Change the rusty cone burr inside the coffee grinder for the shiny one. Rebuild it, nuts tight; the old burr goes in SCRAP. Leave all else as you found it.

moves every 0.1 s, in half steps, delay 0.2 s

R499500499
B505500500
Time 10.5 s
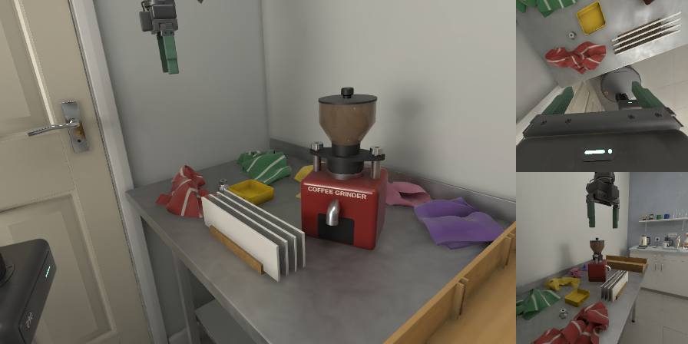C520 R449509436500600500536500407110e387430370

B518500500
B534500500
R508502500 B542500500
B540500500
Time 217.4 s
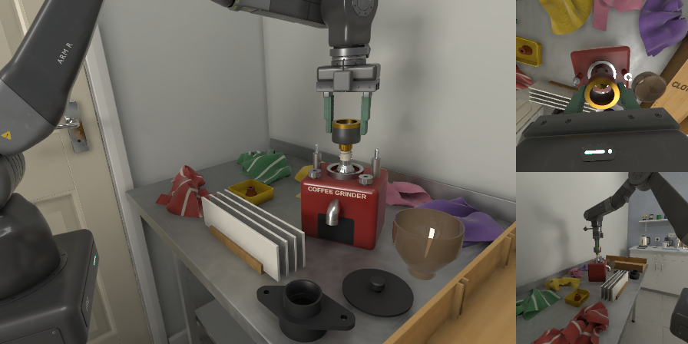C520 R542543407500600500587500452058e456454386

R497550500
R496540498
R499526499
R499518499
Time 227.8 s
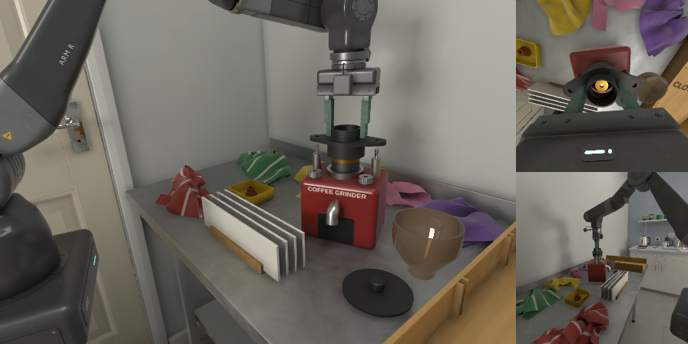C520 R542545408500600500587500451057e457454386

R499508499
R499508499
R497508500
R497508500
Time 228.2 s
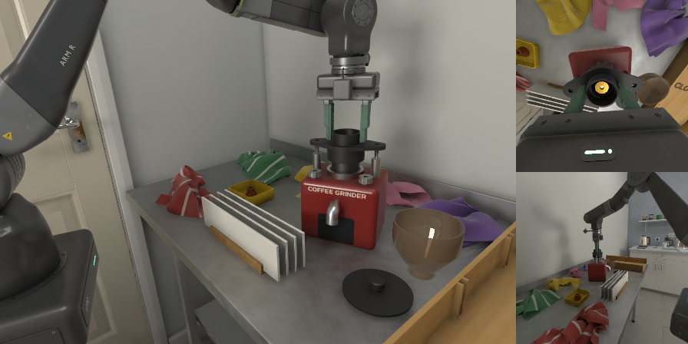C520 R542547408500600500587500451057e458455387

R499508499
R499508499
R499508499
R497508500
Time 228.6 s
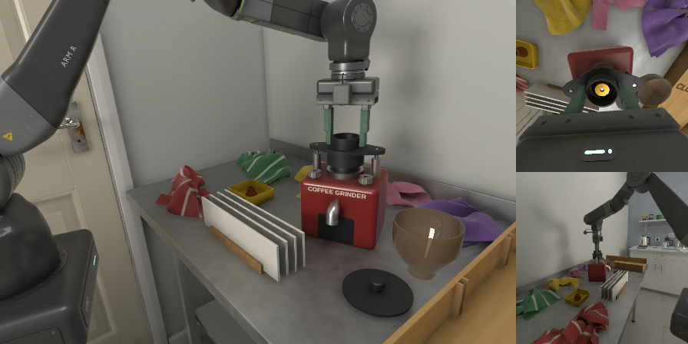C520 R542549408500600500587500451057e458456387

R497508500
R499508499
R499508499
R499506499
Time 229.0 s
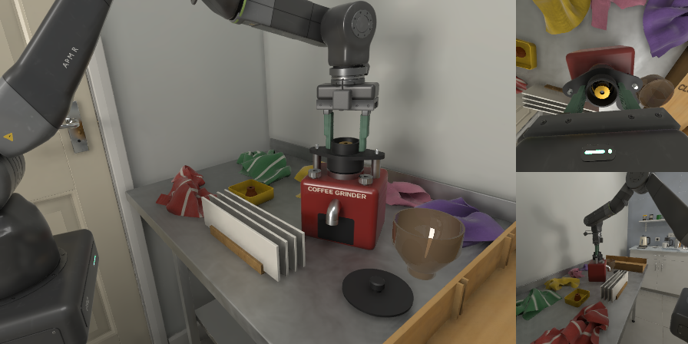C520 R542552408500600500587500451057e459456387

R499498499
hold
hold
hold
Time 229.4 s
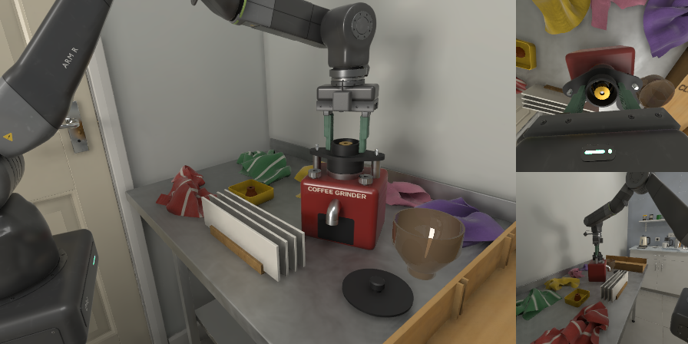C520 R542552408500600500587500451057e459456387

hold
hold
R499498499500500500515
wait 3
R497498500501500499500
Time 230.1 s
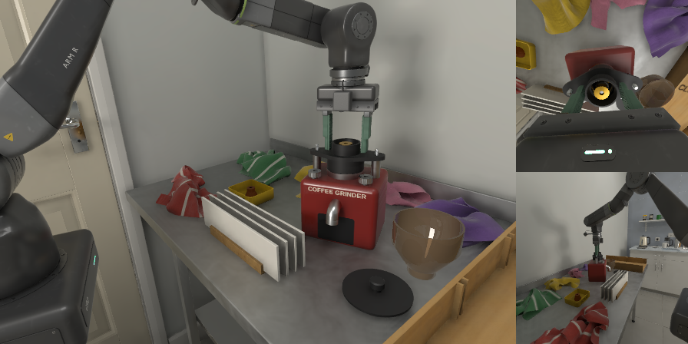C520 R542552408500600500587500451063e459456387

R497486500
R497466500
R490454498500504500500
R479450495500512500462
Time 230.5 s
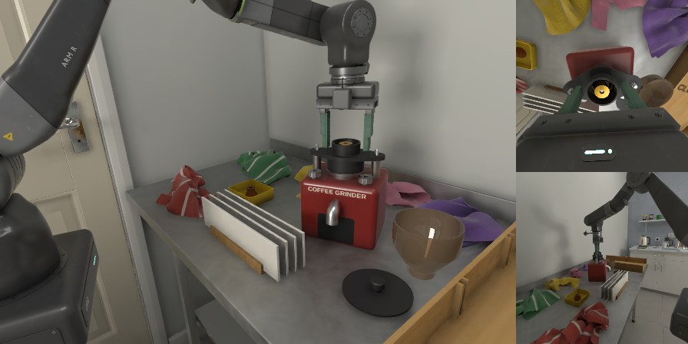C520 R542550408500600500587500451072e458456387

R459462491500526500500
R437482488500542500500
R434510488500544500500
R445534491500534500500
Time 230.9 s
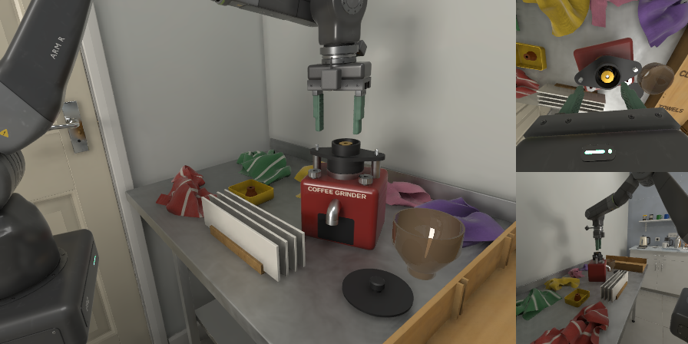C520 R535541406500600500579500439058e453450385

R465552494501522501500
R483556497501512501500
R492554497
R496546498
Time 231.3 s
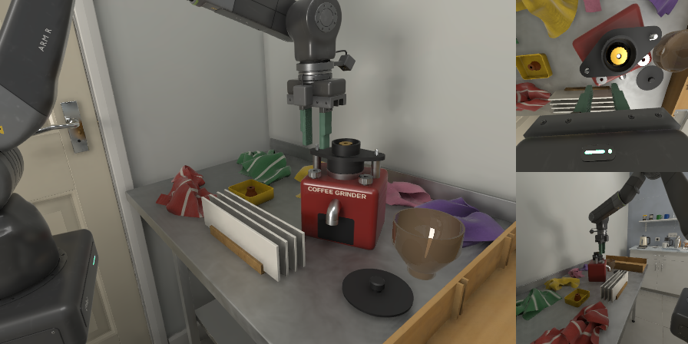C520 R525550405500600501563500422034e446446383

R497530500
hold
R499500499
hold
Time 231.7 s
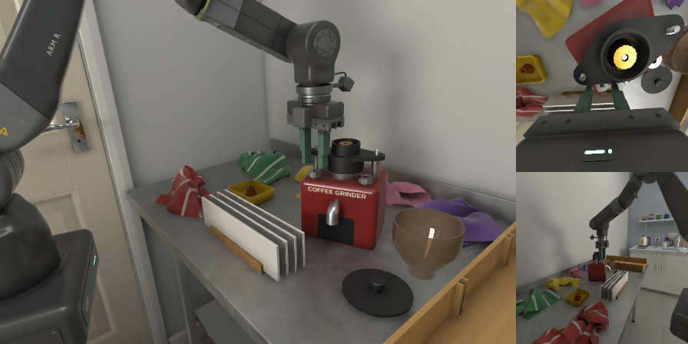C520 R525558405500600501562500421034e450448385

hold
R499506499
R499518499
R497526500
R497526500
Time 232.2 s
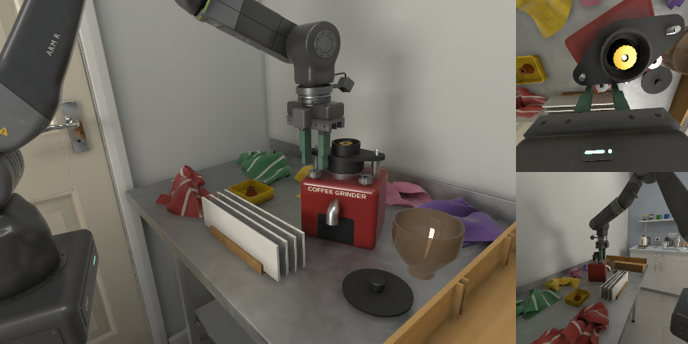C520 R525559405500600501562500422034e450449385

R497516500499500499500
R499506499
hold
R499498499500500500481
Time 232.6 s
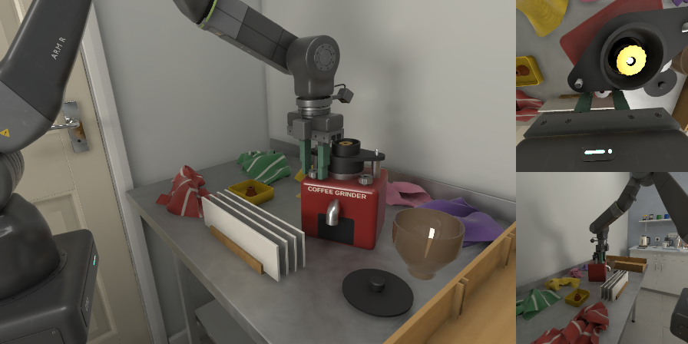C520 R525564405500600500562500422034e452450386

hold
hold
hold
hold
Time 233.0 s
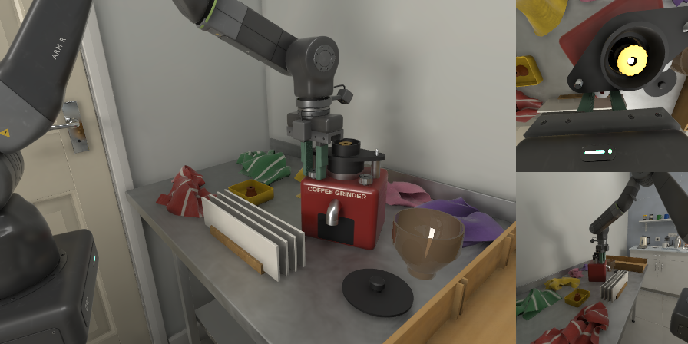C520 R525564405500600500562500422026e452451386

hold
R499476499
R499448499
R499420499
R499408501500492500500
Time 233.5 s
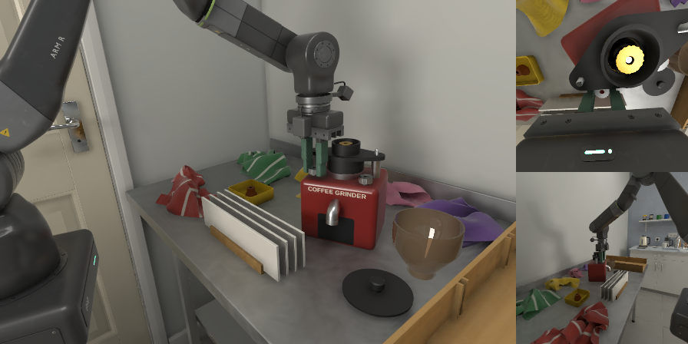C520 R525561405500600500562500422025e451450386

R498414504500468500500
R501432507499442501500
R504464510499420501500
R504492513500404500500
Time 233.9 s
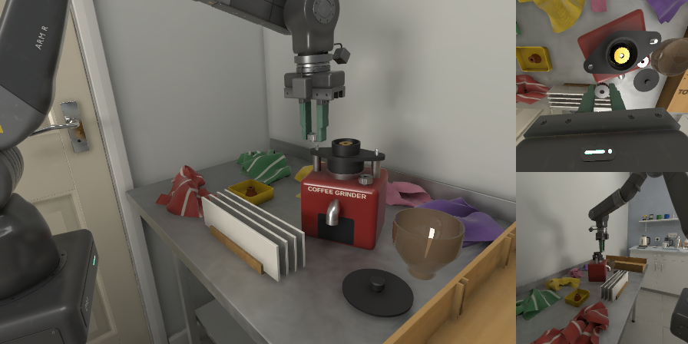C520 R525543405501600500574500433025e445444383

R501504513500398500500
R501506513500398500500
R502506511500398500500
R504508513500396500500
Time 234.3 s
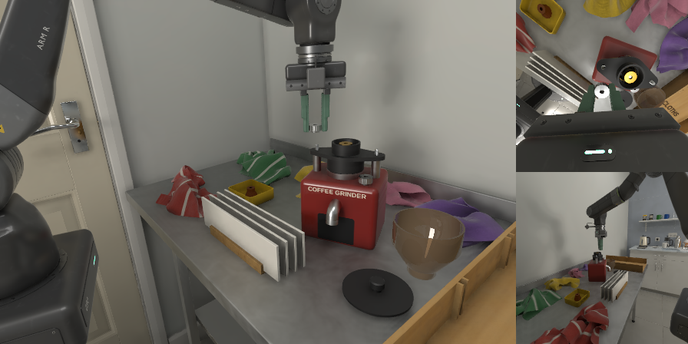C520 R526541408500600500600500499025e444445384

R502506514500396500500
R501506513500398500500
R502506511501398499500
R502506511501398499500
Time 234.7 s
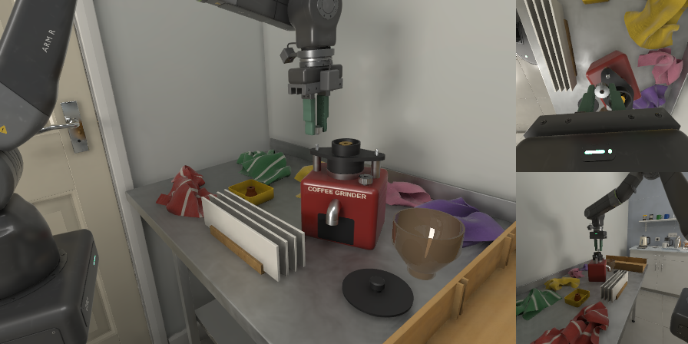C520 R527543411500600500571500570025e446446386

R502506511500400500500
R502508511500408500500
R501516507500434500500
R498520504500464500500
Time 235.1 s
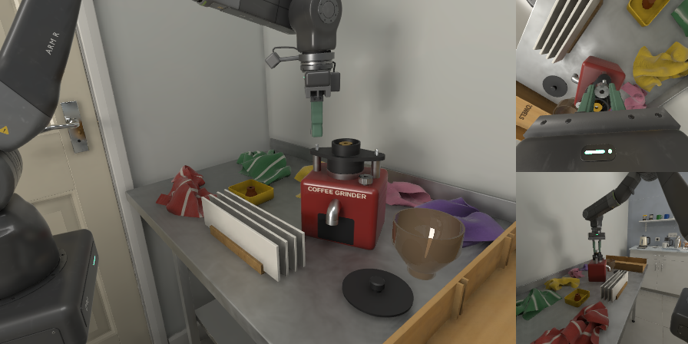C520 R528544414500600500512500599025e447447387

R499514501500484500500
hold
hold
hold
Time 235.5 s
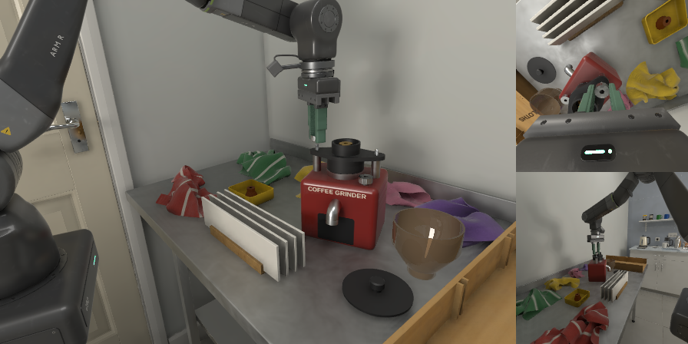C520 R528548415500600500478500597025e449449389

R499500499
R499504499
R499508499
R499508499
R499508499
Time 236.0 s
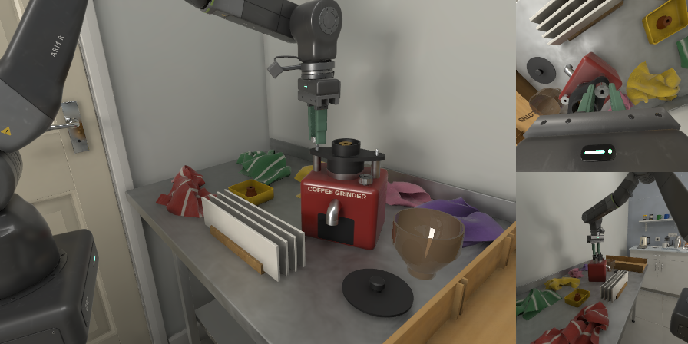C520 R528549415500600500478500598025e449449389

R499508499
R499508499
R499506499
R499506499
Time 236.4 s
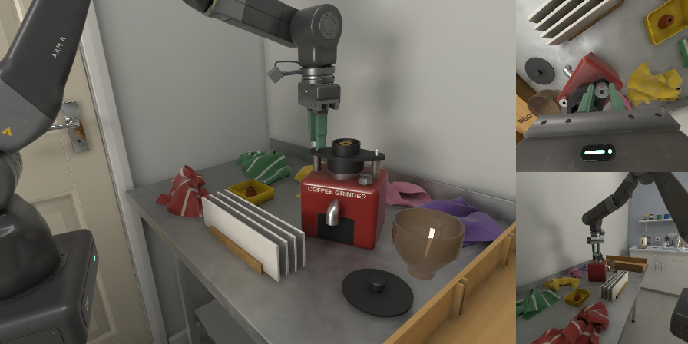C520 R528551415500600500478500598025e450450389

hold
R499498499
hold
hold
hold
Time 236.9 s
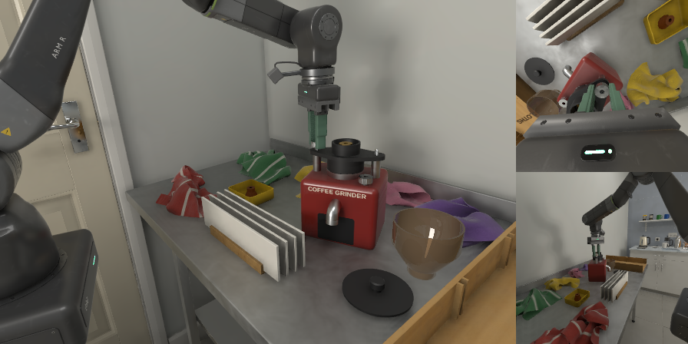C520 R528551415500600500478500598025e450450389

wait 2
R500498500500548500500
R500500500500598500500
R500500500500616500500
R500500500499618499500
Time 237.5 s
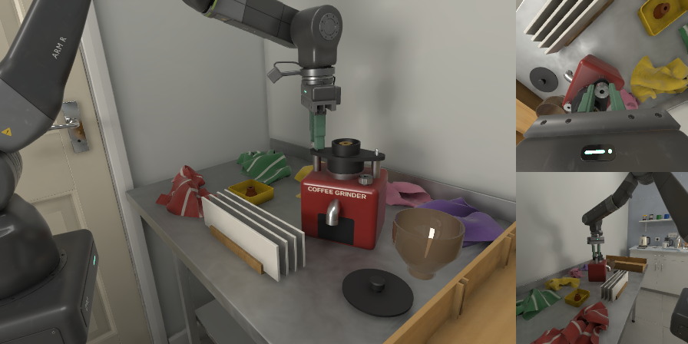C520 R528551415499600500503500600025e450450389

R500500500499618499500
R500500500500618500500
R500500500500618500500
R500500500500620500500
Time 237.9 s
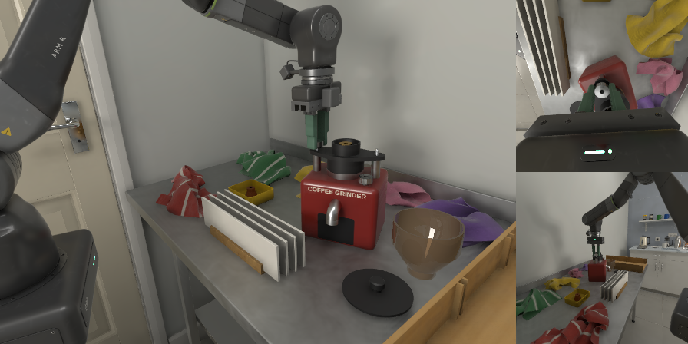C520 R528551415500600500580500561025e450450389

R499500501500620500500
R499500501500618500500
R499500501500618500500
R500500500500618500500
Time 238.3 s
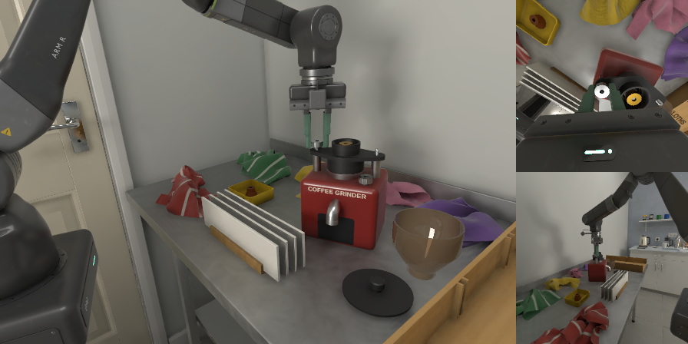C520 R528551415500600500597500475025e450450389

R500500500500618500500
R500500500501618499500
R500500500500618497500
R500500500500618500500
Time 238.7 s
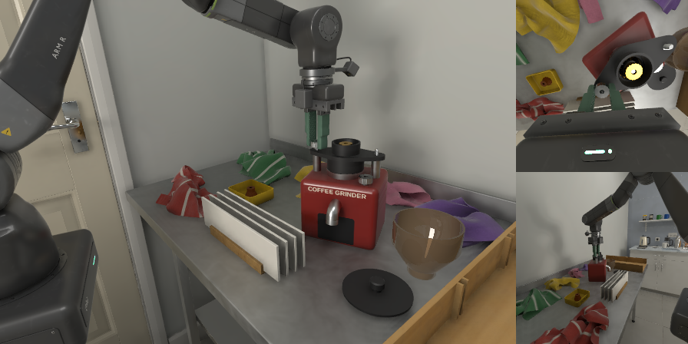C520 R528551415499600500541500409025e450450389

R500500500500618500500
R500500500500618500500
R499500499501618499500
R499500499501618499500
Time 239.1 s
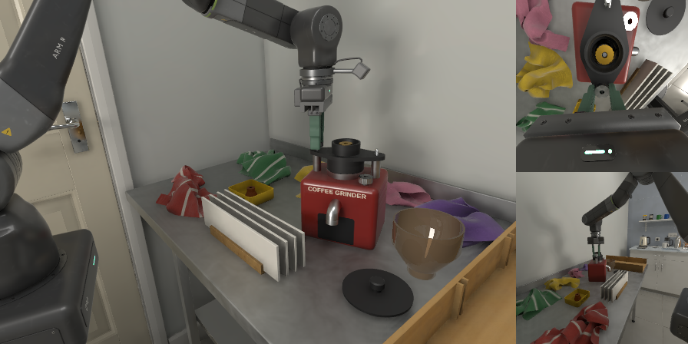C520 R528551415499600500455499411025e450450389

R499500499500618500500
R499500499500618500500
R499500499500618500500
R500500500500610500510
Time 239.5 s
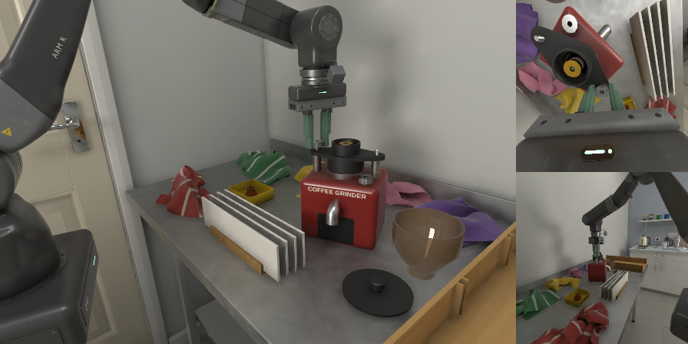C520 R528551415500600500402500479025e450450389

R500500500500568500508
R500500500500524500500
hold
R496498498500492500500
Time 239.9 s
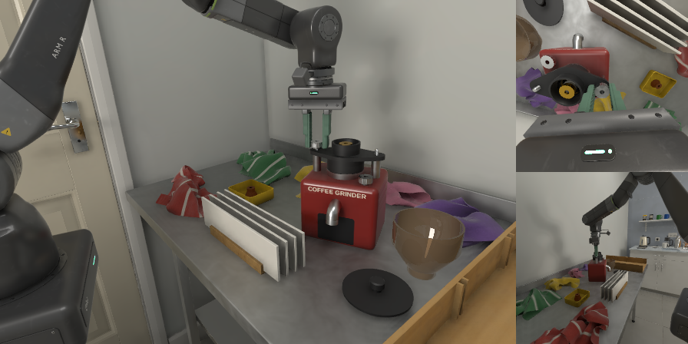C520 R528551415500600500409500542035e450450389

R496498498500450500500
R499498499500406500500
R499498499500388500500
R499498499500384500500
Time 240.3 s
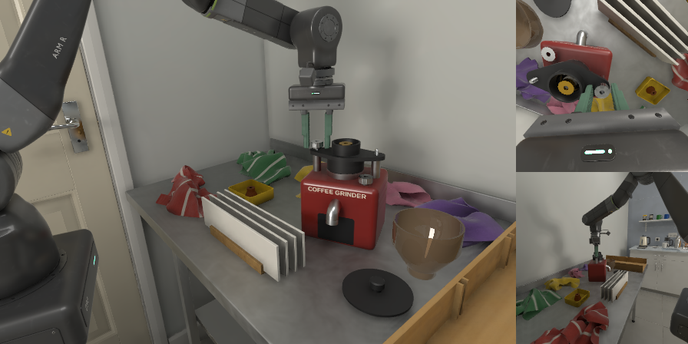C520 R528552415500600500402500518033e450450389

R497498500501384499500
R497498500501384499500
R499498499500382500500
R499498499500382500500
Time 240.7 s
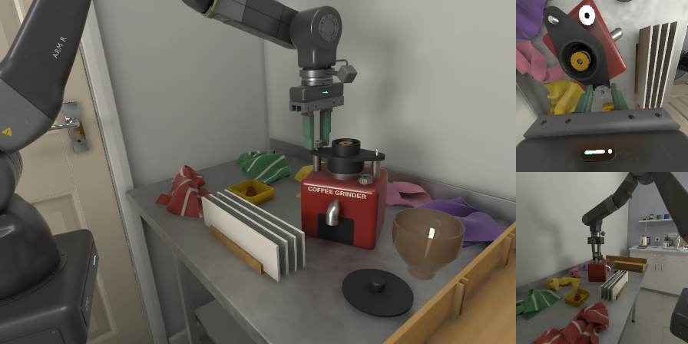C520 R528552415500600500423500436033e450450389

R499500499500384500500
R499498499500384500500
R499498499499384499500
R499498499499384499500
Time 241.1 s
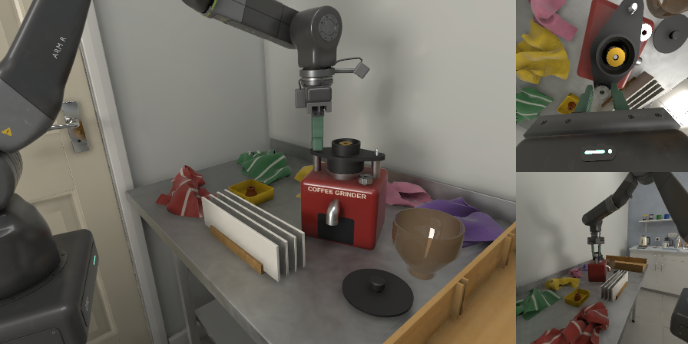C520 R528552415500600500502500400033e450450389

R497498500500384500500
R499498499500384500500
R499498499500384500500
R499498499500382500500
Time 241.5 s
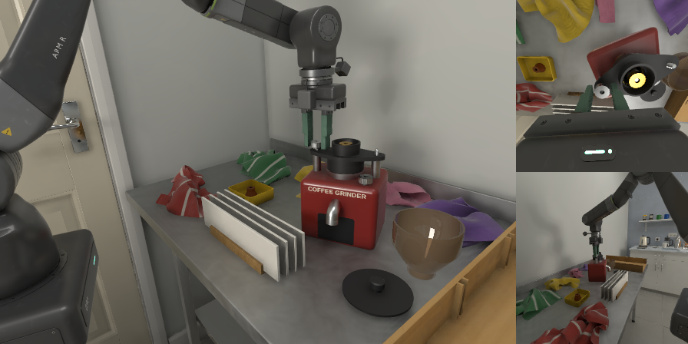C520 R528551415500600500579500438033e450450389

R499498499500382500500
R499498499500384500500
R497500500500384500500
R497500500500384500500
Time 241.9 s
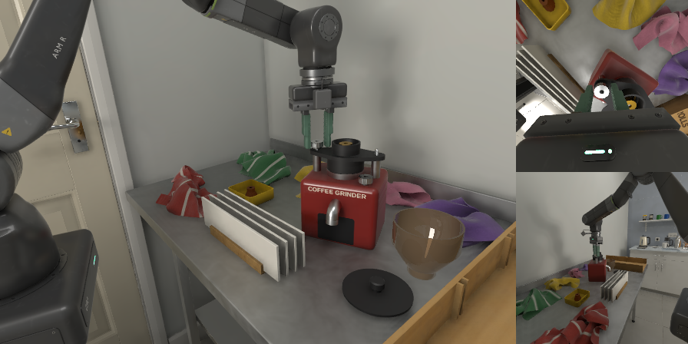C520 R528551415500600500597500522033e450450389

R499498499500384500500
R499498499501384499500
R499498499501384499500
R499498499500390500483
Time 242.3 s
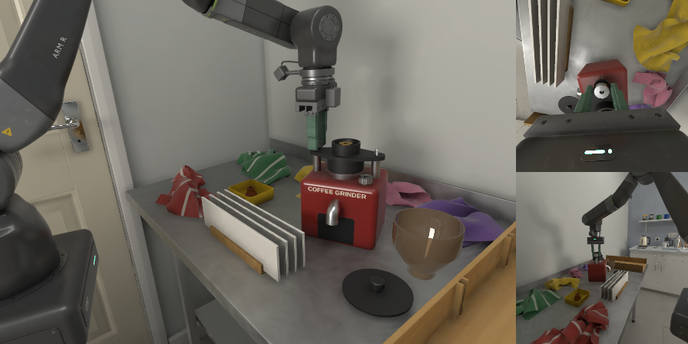C520 R528551415499600500545500589033e450450389

R499498499500426500500
R499498499500466500500
R499498499
hold
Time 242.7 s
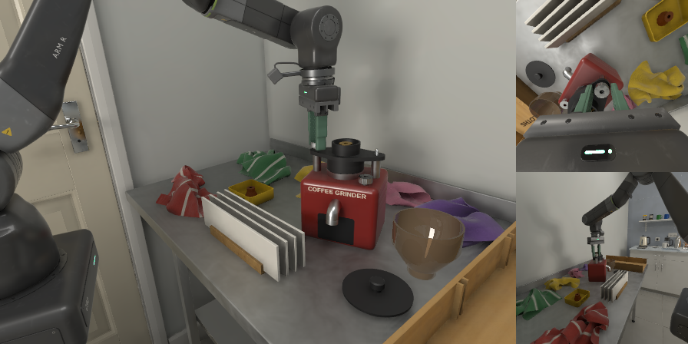C520 R528551415500600500480500598033e450450389

R499500499501500499500
hold
R499500499500500500500
hold
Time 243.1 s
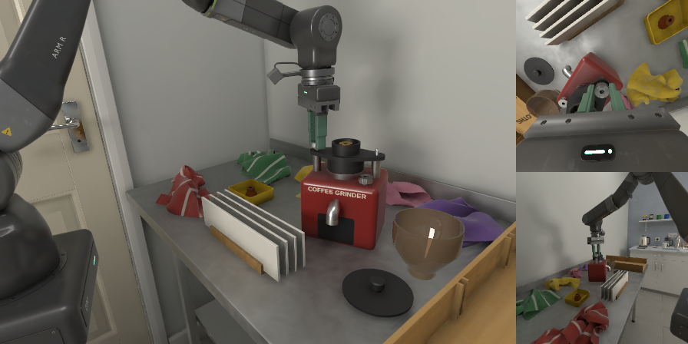C520 R528551415500600500478500597026e450450389

hold
R497500500500550500500
R497500500500600500500
R499500499500616500500
R499500499500616500500
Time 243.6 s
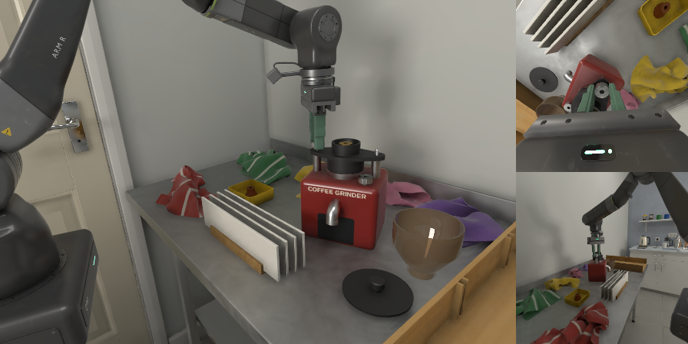C520 R528551415500600500504500600026e450450389

R499500499500618500500
R497500500500618500500
R497500500500618500500
R497500500500618500500
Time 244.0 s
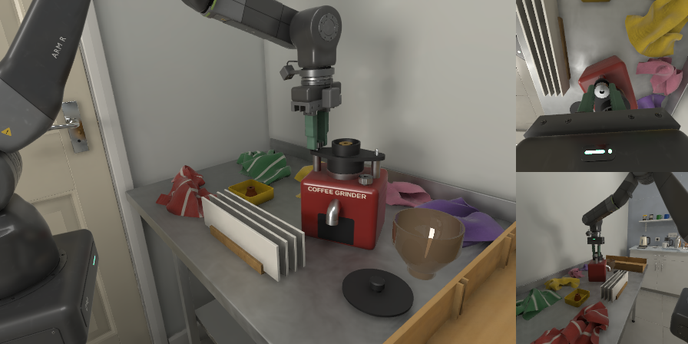C520 R528551415500600500580500560026e450450389

R499500499500618500500
R500500500500618500500
R500500500500618500500
R500500500500618500500
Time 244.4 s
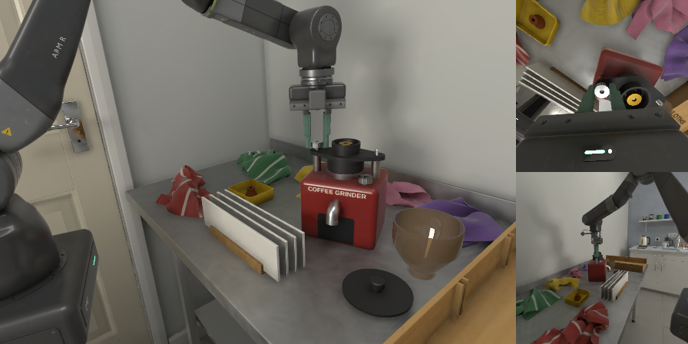C520 R528551415500600500599500486026e450450389

R500500500500618500500
R500500500500618500500
R500500500500618500500
R500500500501618499500
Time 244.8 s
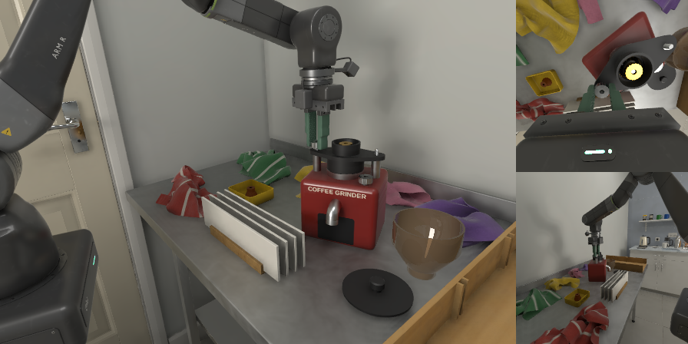C520 R528551415500600500541500409026e450450389

R500500500501616499500
R500500500500616500500
R499500499500618500500
R499500499500618500500
